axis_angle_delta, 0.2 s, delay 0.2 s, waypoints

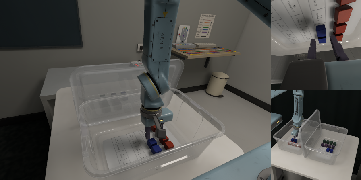R 394 96 66, -11 0 -99, 1 -100 0, 36. Base. Camera 100 298 441, 79 -37 -49, -39 -92 6

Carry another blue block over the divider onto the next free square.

position: 0.0 0.0 -1.7; rotation: 0.02 -1.00 -0.04 0.5
base: 0.0 0.0 0.0
